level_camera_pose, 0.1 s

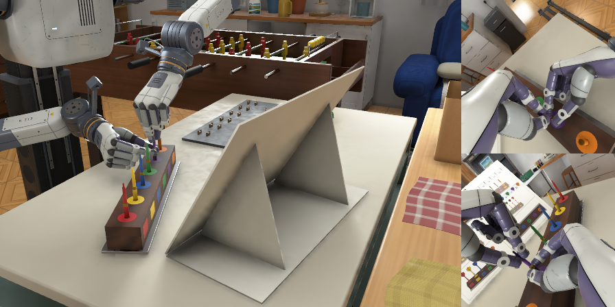R -175 375 886, 96 27 -4, -4 0 -100, 0, tips 15 37 125, 16 55 126, 6 45 64, -10 41 58, -22 41 53. L -168 338 884, 1 100 0, 51 -1 86, 0, tips 16 -36 124, 16 -52 126, 6 -45 64, -10 -42 58, -22 -41 52. Base. Camera 448, 0 40 92, 100 0 0
R456594471596527496496500400000t500500500i500500500m500500500r500500500l500500500 L458585471501600500551499586000t500500500i500500500m500500500r500500500l500500500 B500500500

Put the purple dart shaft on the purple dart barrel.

Rt501508498i501494497 L458585471500600499572500570000t501492497i500503498r500501500l501500500
